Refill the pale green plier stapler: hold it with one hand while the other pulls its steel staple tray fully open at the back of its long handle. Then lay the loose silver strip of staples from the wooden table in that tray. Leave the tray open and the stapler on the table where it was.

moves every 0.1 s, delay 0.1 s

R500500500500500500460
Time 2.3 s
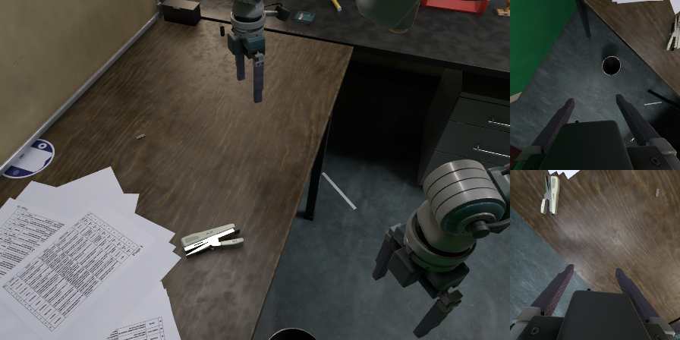C549 R495648440500600500456500590080e523585488 L550641310500600500456500590080e604576320

R491490503499501503460 L491495508500500501500
R476475507497502508460 L476487521499501502500
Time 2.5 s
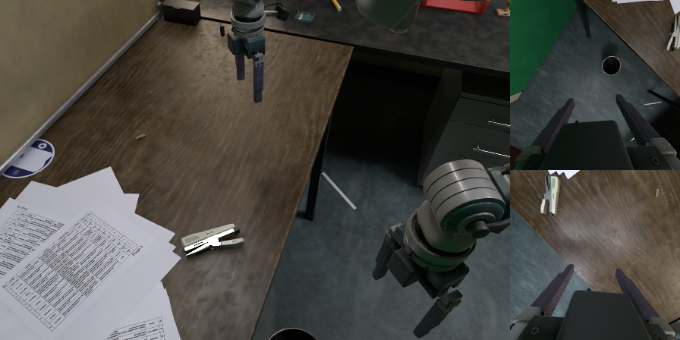C549 R495647440499600500457500590080e523584488 L549640310500600500456500590080e603576320

R462466512496502511500 L464481531498502504500
R455468514495502512460 L462480533498502504500
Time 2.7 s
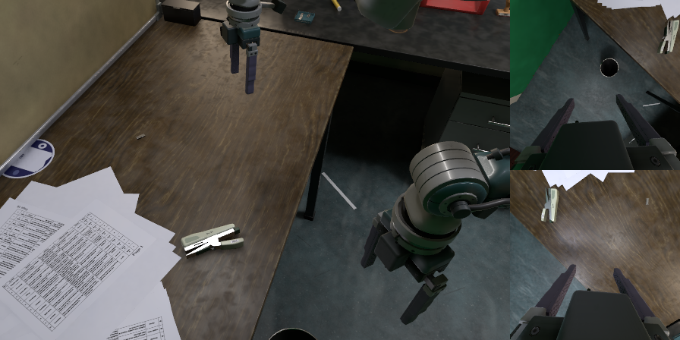C549 R487640442491600497458499591063e522580491 L542636317497600498457500590080e599578321

R452473514495502512467 L463480533499502504500
R449475515495503512500 L462480533499502504500
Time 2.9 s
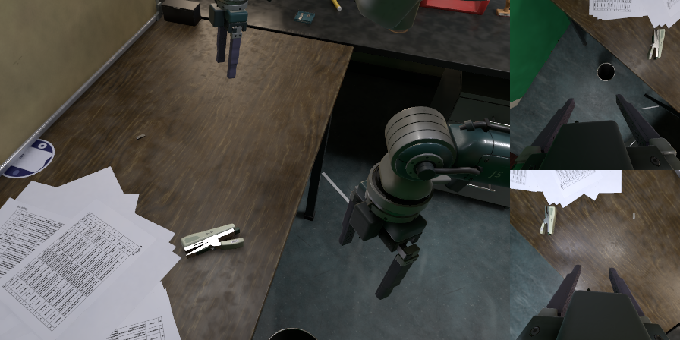C549 R477635445483598493460499591045e520577494 L534632323495600497459500591080e592580323

R449477515495503512500 L462479533499502504500
R448478516496503512500 L462479533499501504500e463496507
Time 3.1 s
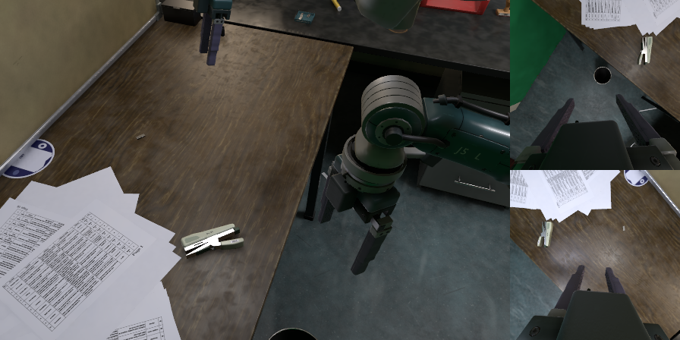C549 R467630448474596490462499592031e519574495 L526628330492600496460500592080e585581325

R448479516496502513500 L463480533499501504500e463488504
R447479517495502513500 L463480533499502504500e462484505
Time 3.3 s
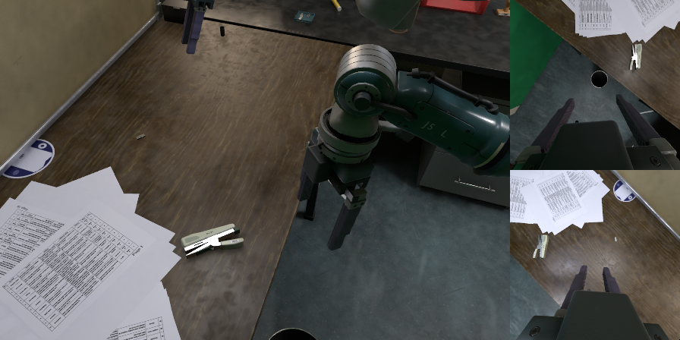C549 R456625451466593488463499593030e518572496 L518624336489599495460500592080e577579326

R447481518495503513500 L462480534499502504500e461485511
R447482517495503513500 L462479533499502504500e462486516
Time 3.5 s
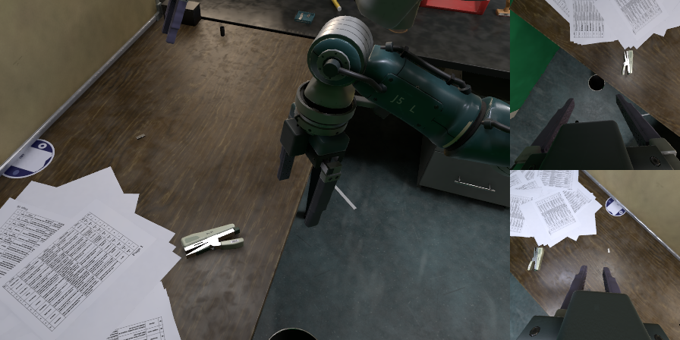C549 R445621455458590485465499594030e516571495 L511620343487599494462500592080e569576328

R447483516496503513500 L462479533499502504500e463483517
R447484516496503513500 L463479533499502505500e465482520
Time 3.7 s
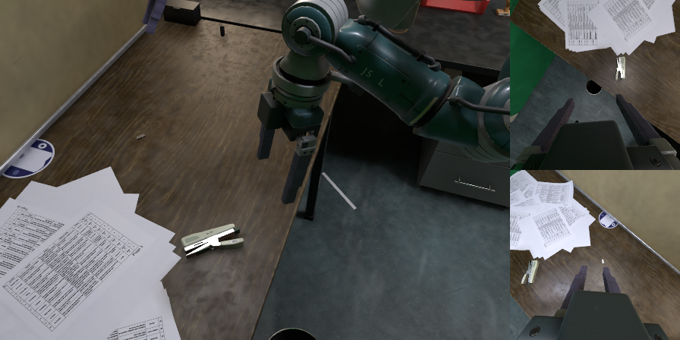C549 R435618458450585483467500594030e514571493 L503615350484598493463500593080e561573332

R447489516496502511500 L463480533499502505500
R449495517497502509500 L464480533499502504500
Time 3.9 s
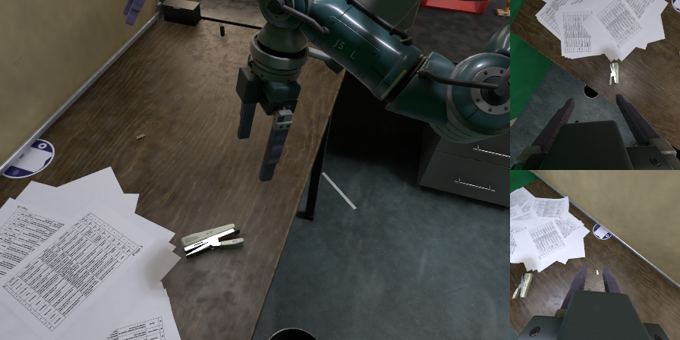C549 R424615462444580481468500595030e510570489 L495611357481598493464500593080e554569337

R461499513498501507500 L464480532499502504500
R481501506 L463480532499502504500
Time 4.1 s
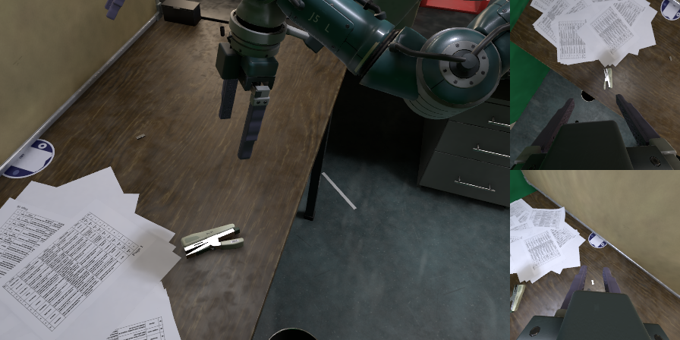C549 R415614465440577480469501595030e506569484 L488607363478597492465500594080e547565343

L463480532499502505500
L463479533498502505500
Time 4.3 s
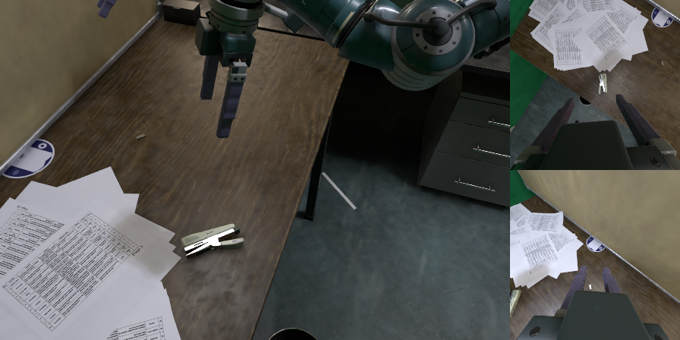C549 R413615465439577480469500595030e505569483 L480603370476597491466500594080e542560351

L471483526
L485492514
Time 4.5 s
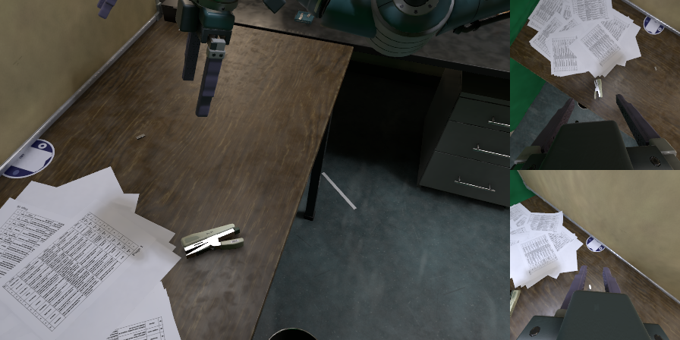C549 R413615465439576480469500595030e505569483 L473599376473596490467501595080e539554359

L495498503
L499500500
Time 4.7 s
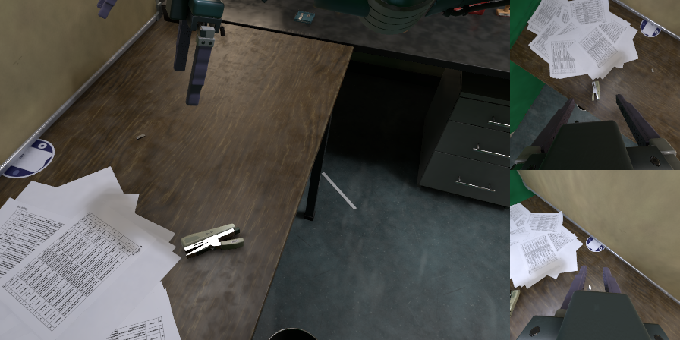C549 R414615465439576480469500595030e505569483 L472599377473596490467501595080e538553361

hold
L500501500500500501500
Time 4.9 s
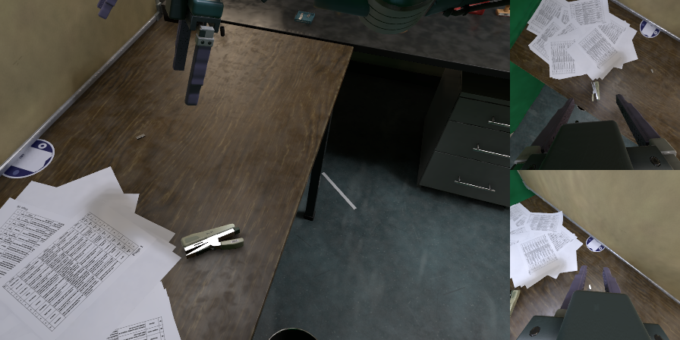C549 R414615465439576480469500595030e506569483 L472598377473596490468500595080e538553360

R500502500 L500502500
R500505500e500505500 L500505500e500505498
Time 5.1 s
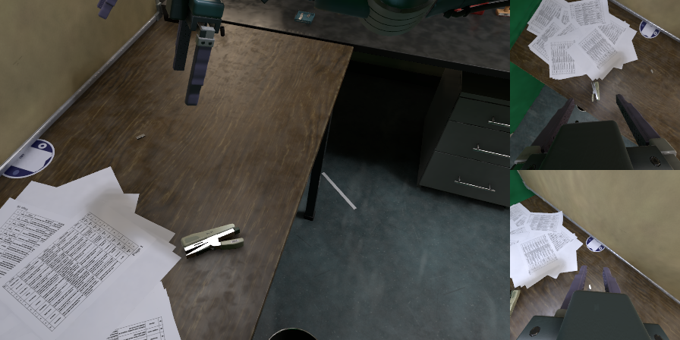C549 R413615465439576480469500595030e506569483 L472599377472596490468500595080e538554360

R500509500e500510500 L500509499e500509499
R500513500e500514500 L500513499e500513499
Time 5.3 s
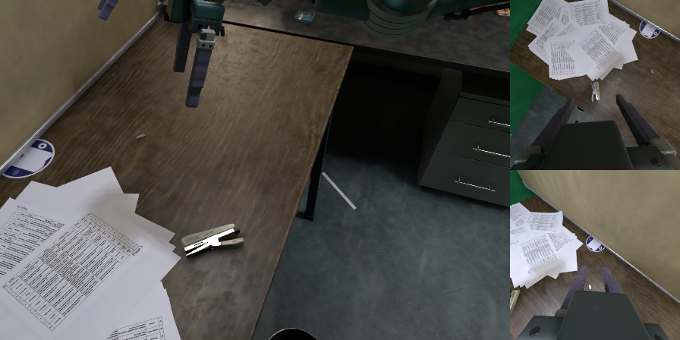C549 R414617465439577480469500595030e506571483 L472601377472595490467500595080e538555360

R500515500e500517500 L500516500e500516500
R500519500e500520500 L500520500e500519500
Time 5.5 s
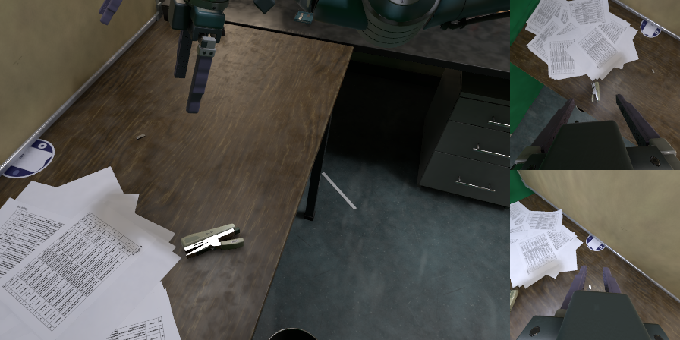C549 R413620465439576480469500595030e506574483 L472604377472595490467500595080e538559360

R500523500e500522500 L500523500e500522500
R500526500e500523499 L500526500e500524500
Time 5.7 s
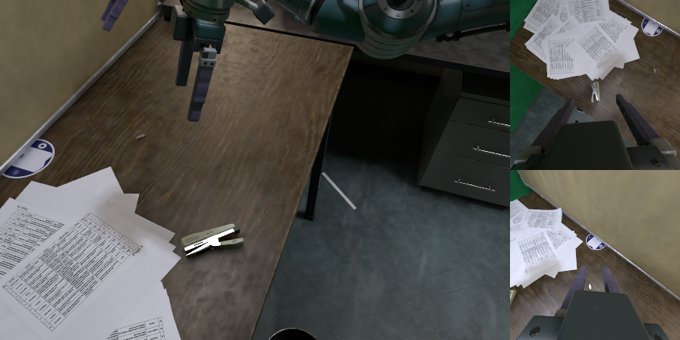C549 R414625465439577480469500595030e506579483 L472608377472595490468500595080e538563360

R500528500e500524499 L500528500e501526500
R500526500e500524499 L501526500e501525500
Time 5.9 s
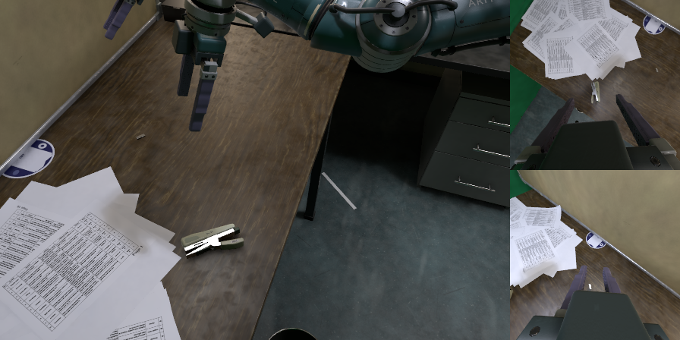C549 R413630465439576480469500595030e506583482 L472614377472596490467500595080e538568360

R500523500e500522500 L500523500e500523500
R500521500e500522500 L500521500e500522500
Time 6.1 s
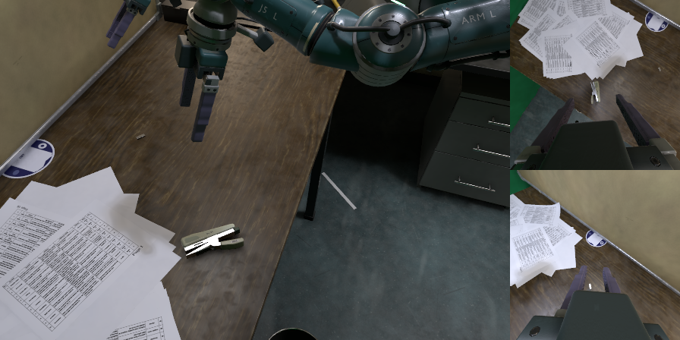C549 R414635465439576480469500595030e506588482 L472619377472596490467500595080e539573360

R500521500e500522500 L500521500e500521500
R500521500e500522500 L500521500e500521500
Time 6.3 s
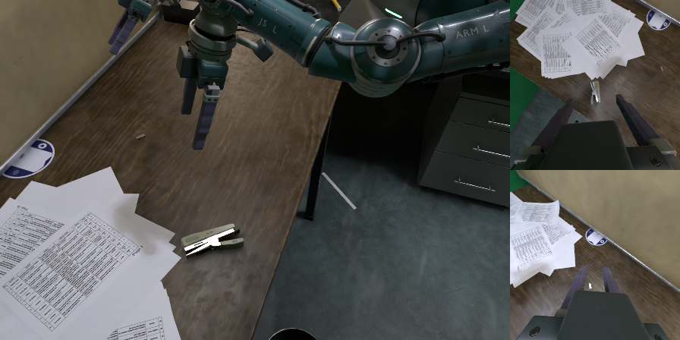C549 R413640465439576480469500595030e506593482 L472624377472596490468500595080e539578360

R500521500e500521500 L500521500e500521500
R500521500e500521500 L500521500e500521500
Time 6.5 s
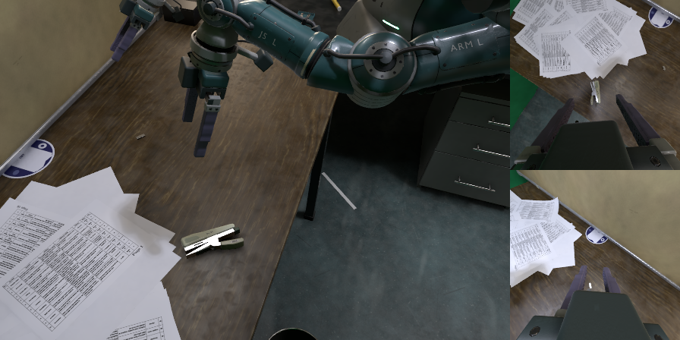C549 R413644465439576480469500595030e506597482 L472628377472596490467500595080e538582360

R500521500e500520500 L500520500e500520500
R500521500e500521501 L500520500e500521500
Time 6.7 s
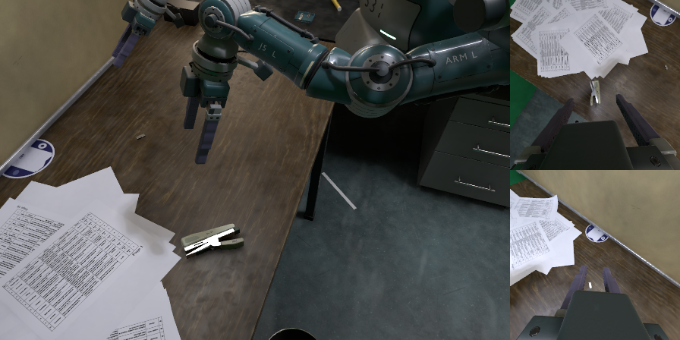C549 R414649465439577480469500595030e506601482 L472632377472596490467500595080e538586360

R500521500e500522500 L500522500e500522500
R500522500e500522500 L500522500e500522500
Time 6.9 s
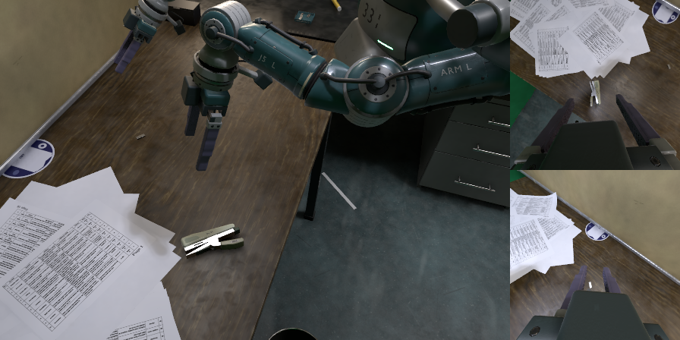C549 R413653465439576480469500595030e506606482 L472637377472596490468500595080e538591360

R500522500e500522500 L500522500e500521500
R500522500e500522500 L500522500e500522500
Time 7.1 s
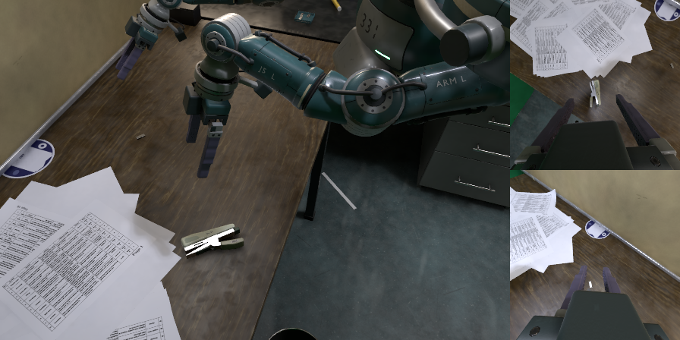C549 R414658465439577480469500595030e506610482 L472641377472596490468500595080e538595360

R500522500e500522500 L500522500e500522500
R500522500e500522500 L500522500e500522500
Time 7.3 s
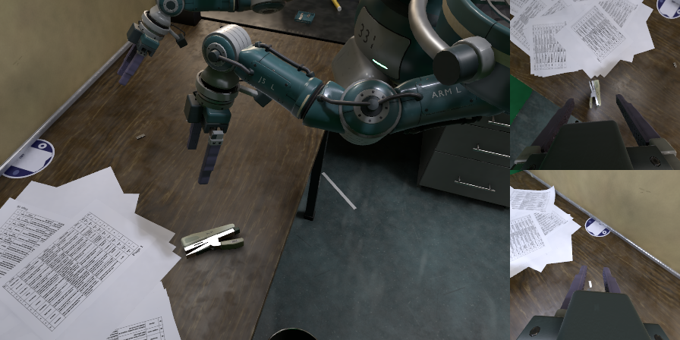C549 R414662465439576480469500595030e506615482 L472646377472596490467500595080e538600360

R500522500e500522500 L500522500e500522500
R499521500e500522500 L500522500e500522500
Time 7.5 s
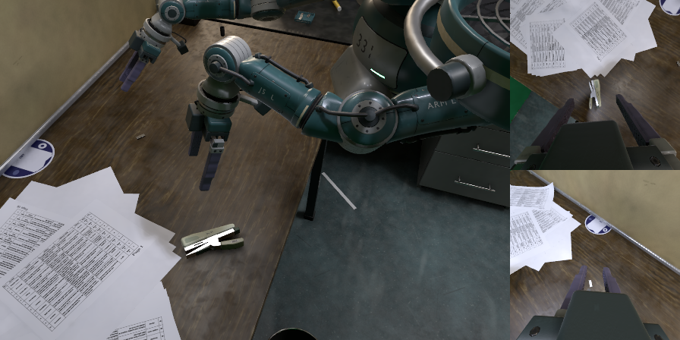C549 R413666465439576480469500595030e506619482 L472650377472596490467500595080e538604360

R500523500e500523500 L500523500e500523500
R500522500e500522501 L500521500e500522500
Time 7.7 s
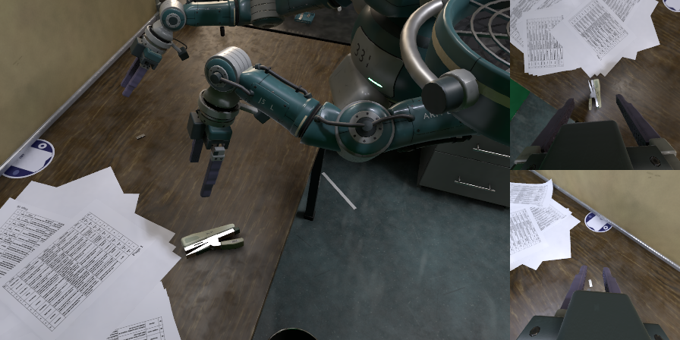C549 R413671465439576480469500595030e505624482 L472655377472596490468500595080e538609360

R500522500e500523501 L500522500e500523500
R500524500e500524500 L500524500e500524500
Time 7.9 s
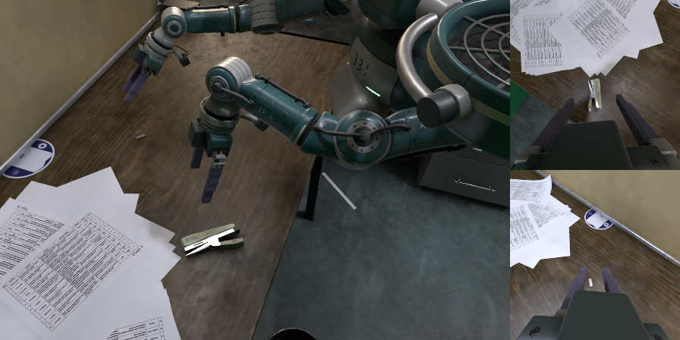C549 R413676465439577480469500595030e505628482 L472659377472596490467500595080e538613360

R500524500e500524500 L500525500e500524500
R500523500e500523500 L500523500e500523500
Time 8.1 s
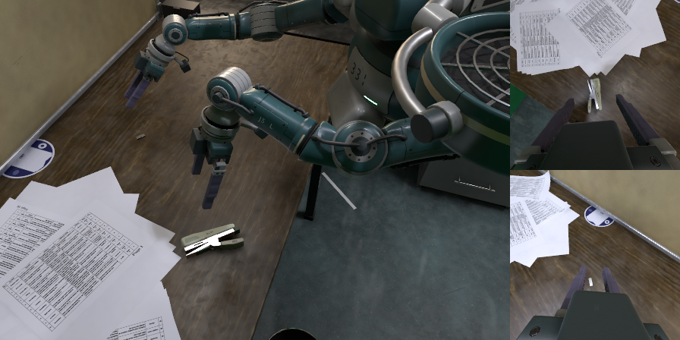C549 R414681465439577480469500595030e505633482 L472665377472596490468500595080e538618360

R500522500e500523500 L500522500e500523500
R500523500e500523500 L500523500e500523500
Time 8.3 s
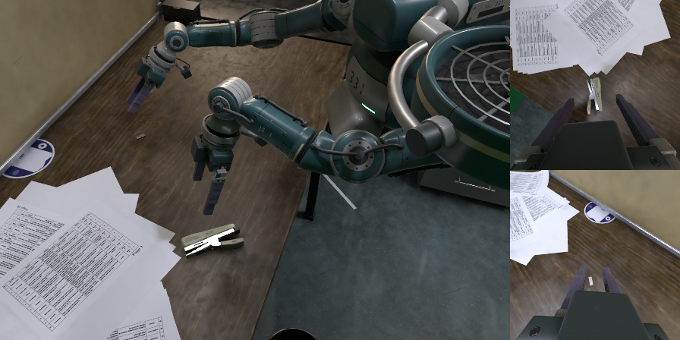C549 R413685465439576480469500595030e505638482 L472669377472595490467500595080e538623360

R500523500e500523500 L500523500e500523500
R500523500e500523500 L500523500e500523500
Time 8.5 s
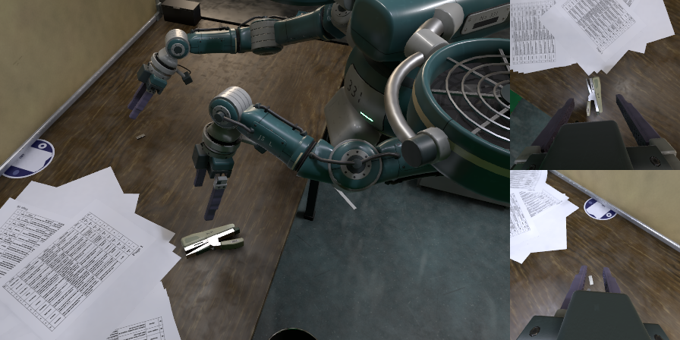C549 R413690465439576480469500595030e505643482 L472674377472596490467500595080e538628360

R500523500e500523500 L500523500e500523500
R500523500e500523500 L500523500e500523500
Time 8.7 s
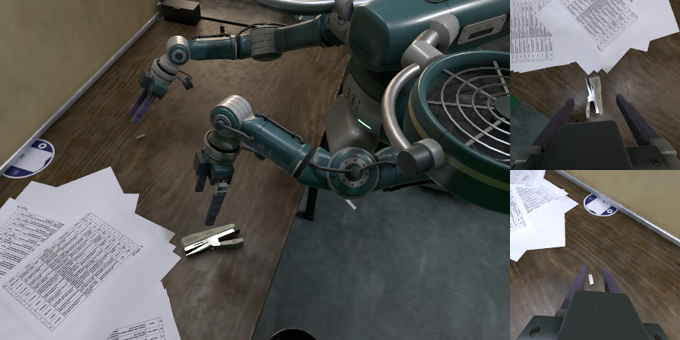C549 R413695465439576480469500595030e505647482 L472678377472596490468500595080e538633360

R500522500e500523500 L500522500e500522500
R500519500e500522501 L500519500e500521500
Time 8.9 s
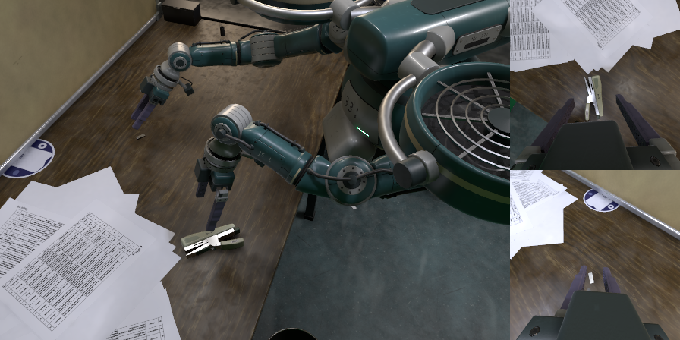C549 R413699465439576480469500595030e505652482 L472683377472596490467500595080e538637360

R500516500e500520502 L500515500e499518500
R500512500e500515501 L500512500e500514500
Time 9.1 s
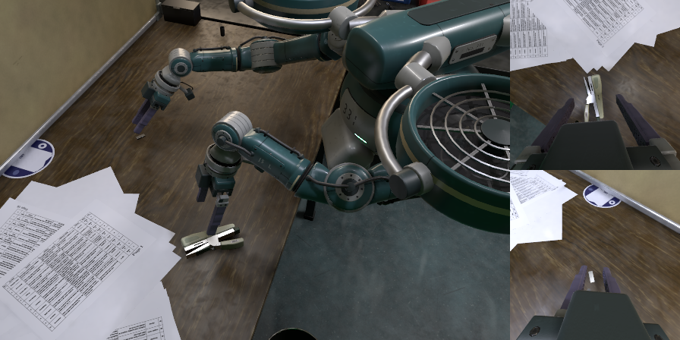C549 R414703465439577480469500595030e505656483 L472686377472596490468500595080e538641360

R500508500e500509500 L500508500e500509500
L500505500
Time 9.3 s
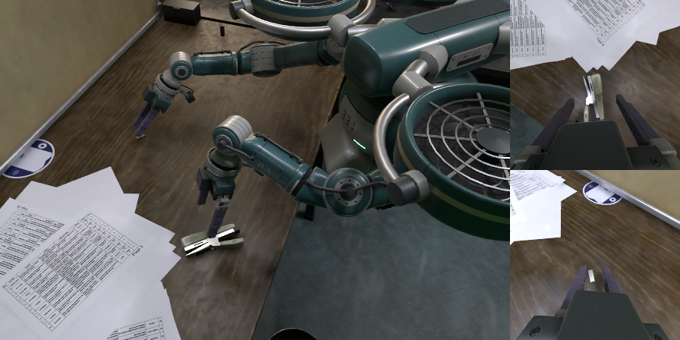C549 R413704465439576480469500595030e505658483 L472688377472596490467500595080e538643360

hold
R500501500
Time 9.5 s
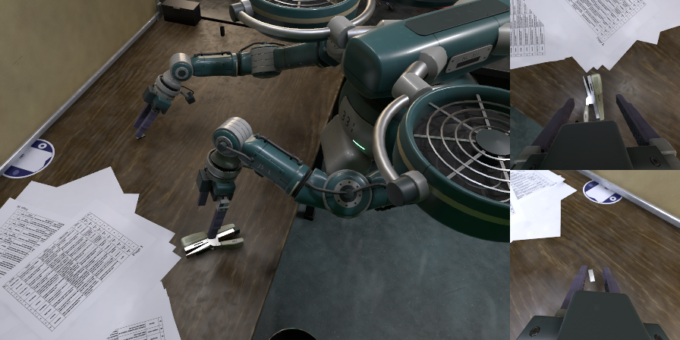C549 R414705465439576480469500595030e505659483 L472688377472596490468500595080e538643360

hold
hold
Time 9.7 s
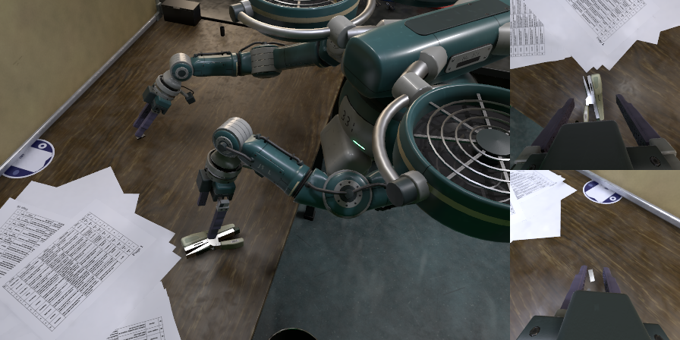C549 R414705465439577480469500595030e505659483 L472689377472596490468500595080e538643360

R500501500500500500496
R500503498500495500500
R501506496500490500500
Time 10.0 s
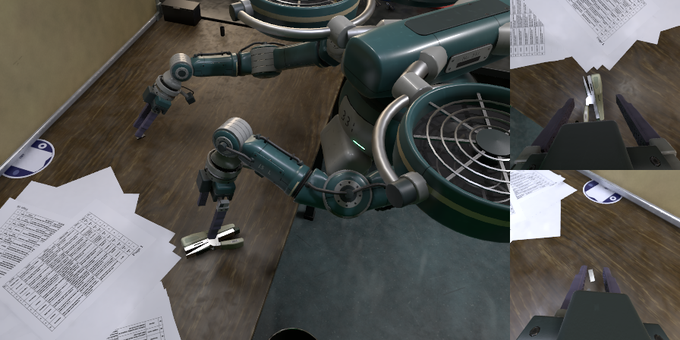C549 R414705465439577480469500595030e505659482 L472689377472596490468500595080e538643360

R502509496500490500500
R502511497500494500500
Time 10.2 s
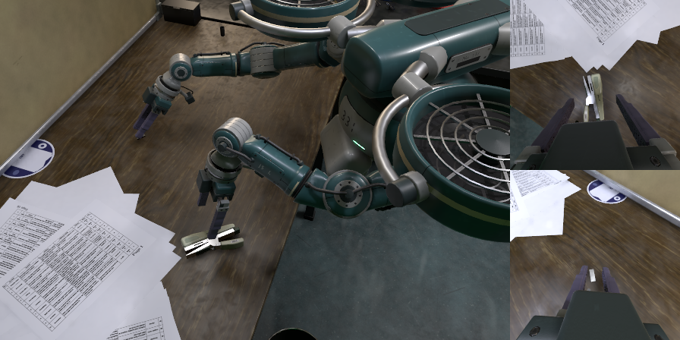C549 R414706464441577475461500592026e505658482 L472689377472596490467500595080e538643360

R501508498
hold
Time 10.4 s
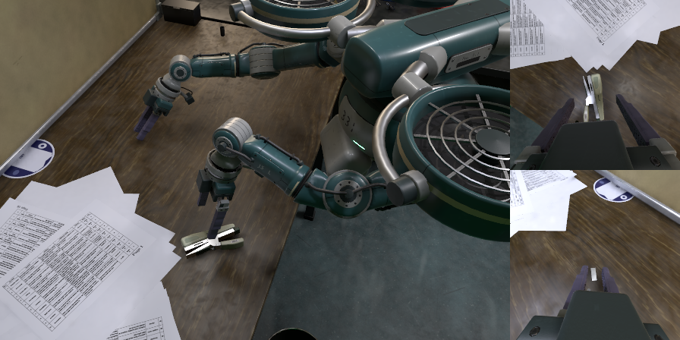C549 R414709463442577473458500591026e505659481 L472689377472596490467500595080e538643360

R500501501500500500482
hold
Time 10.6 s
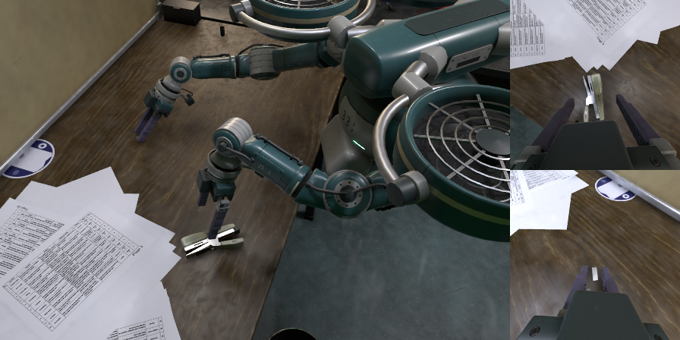C549 R414709463442576473458500591022e505659481 L472689377472596490467500595080e538643360

hold
hold
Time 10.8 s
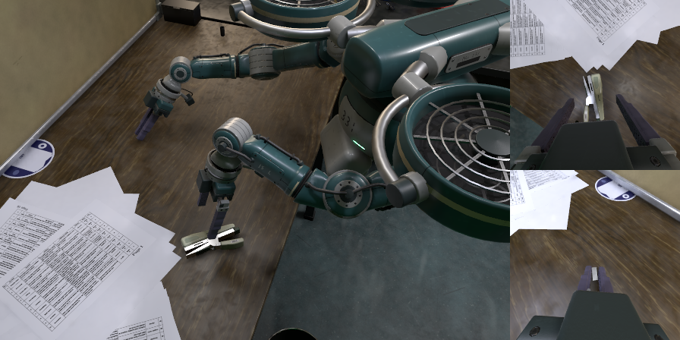C549 R414709463442576473458500591009e505659481 L472689377472596490468500595080e538643360

R502500500500499500500 L500500500
R514496499500493500497
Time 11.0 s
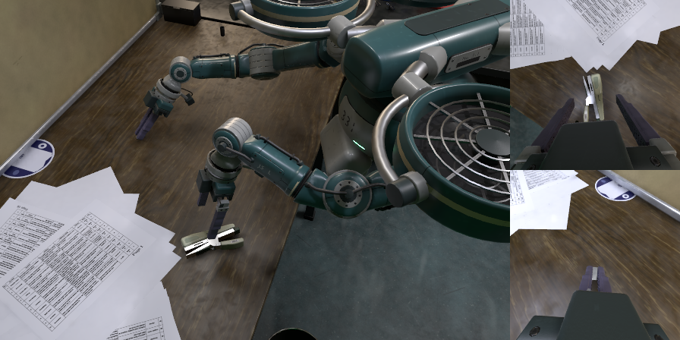C549 R414709463442576473458500591009e505659481 L472689377472596490467500595080e538643360

R529491499500487500500
R540491499500483500500
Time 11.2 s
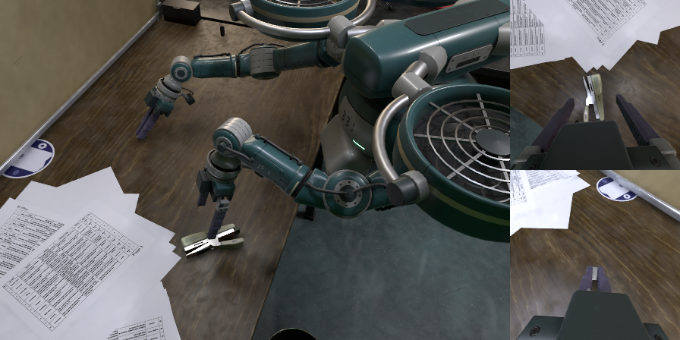C549 R418708463443576469453500588009e508660487 L472689376472596490468500595080e538643360

R545494498500481500500
R546498497500480500500
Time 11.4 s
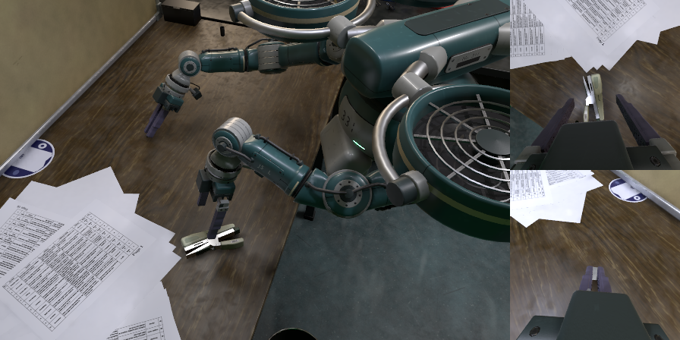C549 R426706463447576463443500582008e514660494 L472689377472596490468500595080e538643360

R547500497500480499500
R545505497499480499500
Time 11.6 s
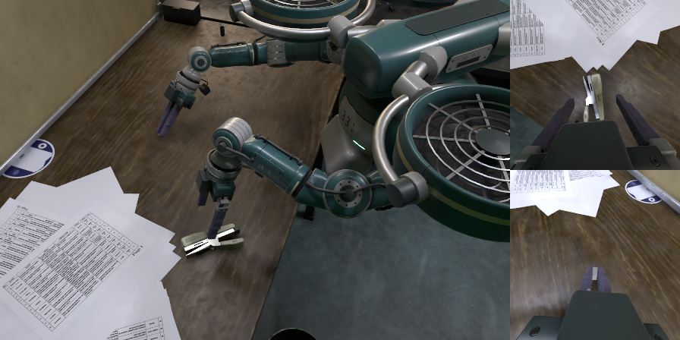C549 R435706463452576456432499573008e520658500 L472689377472596490468500595080e538643360

R541509497499481499500
R526509498499488500500
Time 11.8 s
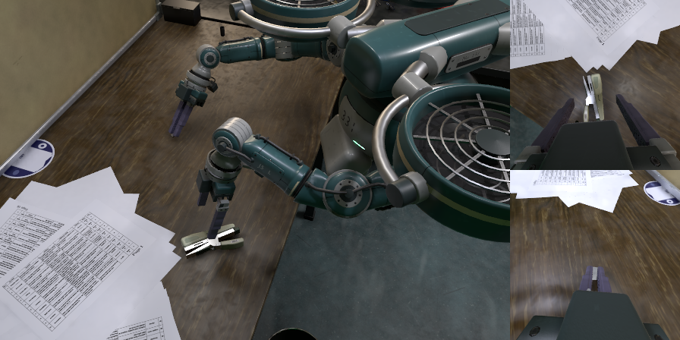C549 R444707462459576450423500563008e524658504 L472689377472596490468500595080e538643360

R511506499500495500517 L500502500500500500492
L500512499
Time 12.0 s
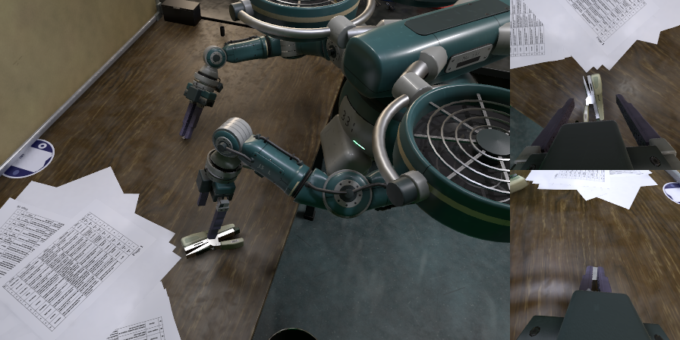C549 R449708462462576447418500558008e526658504 L472689377472596490468500595080e538643360

R500500500500499499522 L501524498500501500500
R500491500 L502531497
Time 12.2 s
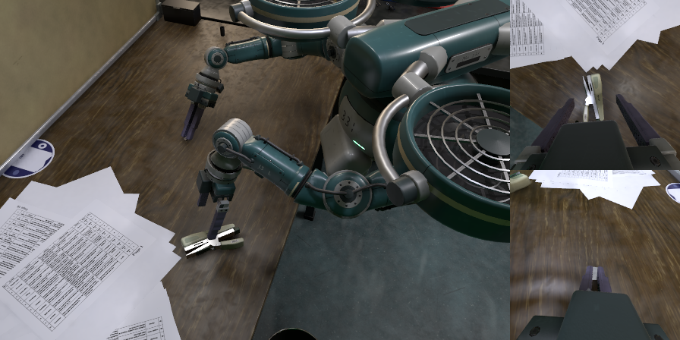C549 R449709462463576447418500557008e525658504 L472692376472596491468500595080e539646359

R500482500500500500500 L501529498
R500484500 L500518499
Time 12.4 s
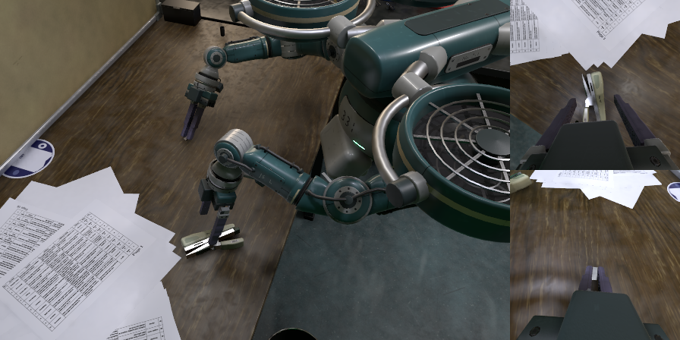C549 R449706462463576447418500557019e525656505 L473698376472596491468500595072e540649359

L500507500
hold
